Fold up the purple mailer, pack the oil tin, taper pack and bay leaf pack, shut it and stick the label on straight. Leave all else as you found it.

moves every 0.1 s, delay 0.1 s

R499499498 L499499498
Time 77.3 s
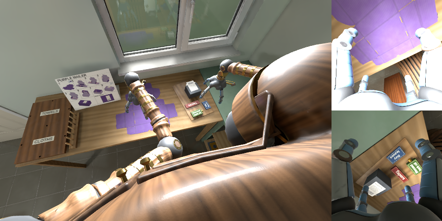C563 R606713407500600500410500457195t500390679i609500679m500609679r391500679e649595324 L461700366500600500590500543195t500610679i610500679m500390679r390500679e511636274 E475562

Lt500491504i495500502m500505502r505500502
L500499499t500455512i483498507m500517507r517499507
R500498499 Lt500417508i445496512m499555512r555498512
Lt500394487i434496509m499566509r566497509
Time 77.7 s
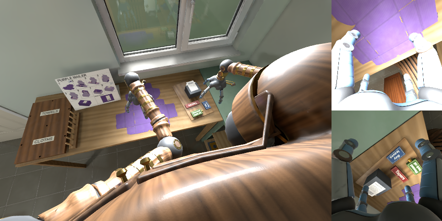C563 R606713406500600500410500457195t500390679i609500679m500609679r391500679e649595324 L461700366500600500590500543134t500563691i590498687m500410687r410499687e511636274 E475562

Lt500411472i439497502m499561502r561497502
Lt500450476i467498498m500533498r533498498
Li492499499m500508500r508499499
Lt500494495i500500499m500500499r500500499
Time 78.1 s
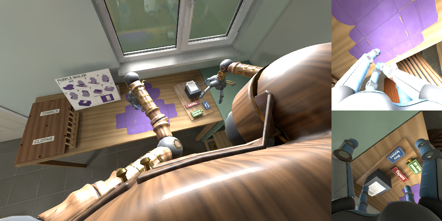C563 R606713407500600500410500457195t500390679i609500679m500609679r391500679e649595324 L461700366500600500590500543000t500478665i534495690m499466690r466496690e511636274 E475562

Lt500504503i496502490m500505490r504502490
Lt500515510i493504470m501508469r507503470
Lt500523515i501504450m501499450r499503450
Lt500518511i508503456m501496456r492502456
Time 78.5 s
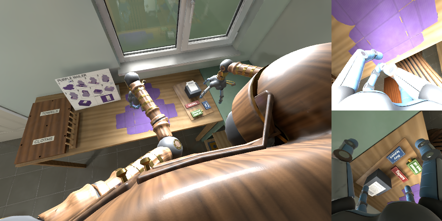C563 R606713407500600500410500457195t500390679i609500679m500609679r391500679e649595324 L461700366500600500590500543000t500485670i524499658m499468664r476499658e511636274 E475562

Lt500512507m501499472r490501475
Lt500505502m500495494r495500492
Li502500498m500497496r498500497
Li501500499m500498496
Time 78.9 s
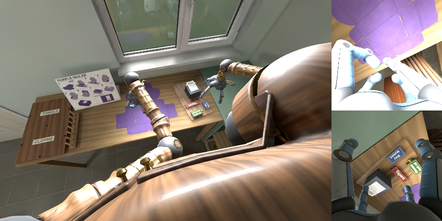C563 R606713407500600500410500457195t500390679i609500679m500609679r391500679e649595324 L461700366500600500590500543013t500499678i534500633m500466636r467500633e511636274 E475562

Rt500509504i495500502m500495502r505500502
Rt500544512i477502509m500477509r523501509
Rt500583508i450504512m499450512r550502512 Lm500500499
Rt500607487i440505509m499440509r560503509
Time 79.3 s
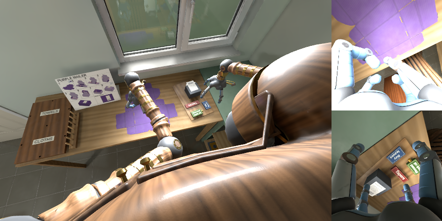C563 R606713407500600500410500457132t500436691i588502687m500588687r412501687e649595324 L461700366500600500590500543015t500500679i534500632m500466632r466500632e511636274 E475562

Rt500590471i446503502m499446502r554503502
Rt500550475i469502499m500469499r531502499
Rt500518488i491501499m500491500r509501500
Rt500505496i499500499m500499499r501500499
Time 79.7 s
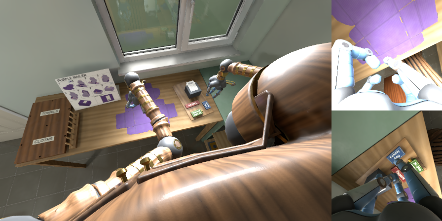C563 R606713407500600500410500457000t500523665i538505690m499538690r462504690e649595324 L461700366500600500590500543015t500500679i534500632m500466632r466500632e511636274 E475562

Rt500495503i494498490m500492490r507498490
Rt500485510i491496469m501490467r510497469
Rt500479513i498495449m501496450r502497449
Rt500484510i506497456m501503457r494498455
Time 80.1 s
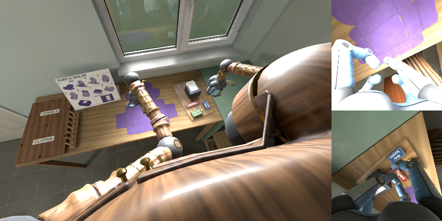C563 R606713407500600500410500457000t500513671i525501658m500530662r475501659e649595324 L461700366500600500590500543015t500500679i534500632m500466632r466500632e511636274 E475562

Ri505499476m500500471r491499475
Rt500494503i506500496m500506493r495500495
Rt500496502i503500497m500505496r497500497
Rm500504497
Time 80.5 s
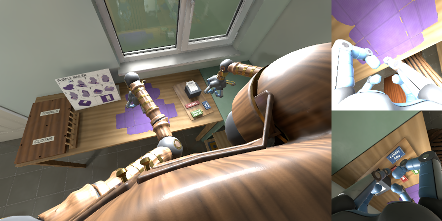C563 R606713407500600500410500457013t500501678i533500635m500533635r467500634e649595324 L461700366500600500590500543015t500500679i534500632m500466632r466500632e511636274 E475562

hold
L499499499
L497498500501500500500
L496497501
L494496502502499501500e496502503
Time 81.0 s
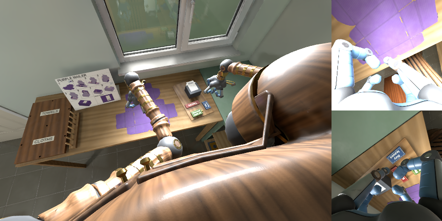C563 R606713407500600500410500457015t500500679i534500632m500534632r466500632e649595324 L461699367500600500590500543015t500500679i534500632m500466632r466500632e510636275 E475562

L493494504e494503503
L492493505502500501500e493502504
L491493506503500501500e493502504
L490492506503499502500e492504504
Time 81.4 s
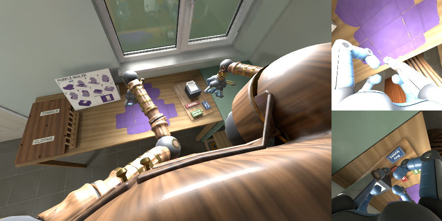C563 R606713407500600500410500457015t500500679i534500632m500534632r466500632e649595324 L458697369498600503590500543015t500500679i534500632m500466632r466500632e508638276 E475562

L489490507503499502500e491504504
L488490508504499502500e491504505
L487489508504499502500e490504505
L486488508504499502500e488505505
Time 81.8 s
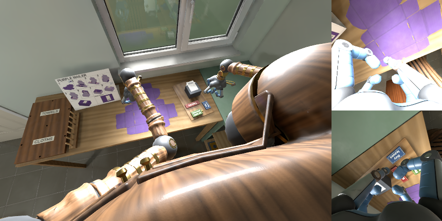C563 R606713407500600500410500457015t500500679i534500632m500534632r466500632e649595324 L453693374495600508589501545015t500500679i534500632m500466632r466500632e504640277 E475562

L486488509505499502500e487505504
L486487509505500502500e487506504
L485486509505500502500e486506505
L486486509505500503500e485507504
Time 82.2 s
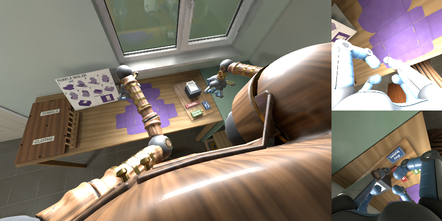C563 R606713407500600500410500457015t500500679i534500632m500534632r466500632e649595324 L446687378492599514589501546015t500500679i534500632m500466632r466500632e498643278 E475562

L486486509505500503500e484507503
L486487509505500503500e483507503
L487486509505500503500e483508502
L488487507505501503500e483509501
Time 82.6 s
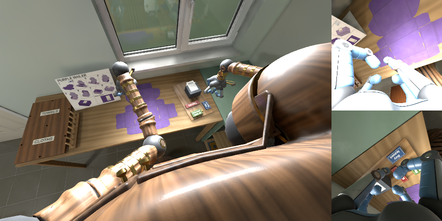C563 R606713407500600500410500457015t500500679i534500632m500534632r466500632e649595324 L440682383487597520589502546015t500500679i534500632m500466632r466500632e490647279 E475562

L490487506505501503500e482509500
L490488505505501503500e481509499
L492489505505502502500e481509499
L493491504504502502500e481509498
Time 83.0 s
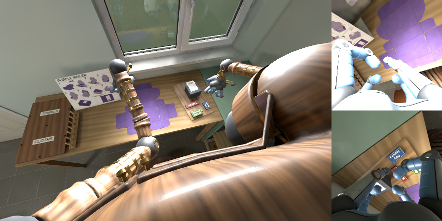C563 R606713407500600500410500457015t500500679i534500632m500534632r466500632e649595324 L436676387483595527589504545015t500500679i534500632m500466632r466500632e482651278 E475562

L495492503504502503500e480509497
L498494501504503502500e480510495
L500496499503504502500e480510494
L501498498503504502500e480509493
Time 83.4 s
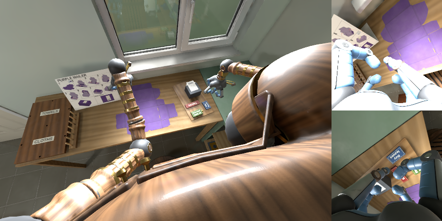C563 R606713406500600500410500457015t500500679i534500632m500534632r466500632e649595324 L435673389480592533591505541015t500500679i534500632m500466632r466500632e473656276 E475562

L503501497502504501500e481509492
L506504494502504501500e481510491
L509506492501504501500e481510489
L511509490500505500500e482509488
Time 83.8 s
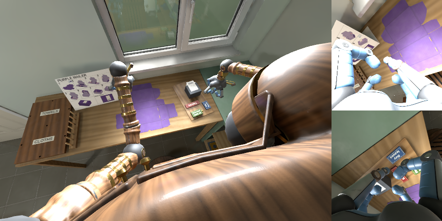C563 R606713407500600500410500457015t500500679i534500632m500534632r466500632e649595324 L437674388479591536593507536015t500500679i534500632m500466632r466500632e464660271 E475562

L513512488500506499500e483509486
L516515485499506499500e483510485
L518518482498506499500e484509484
L521520479497506498500e486509482
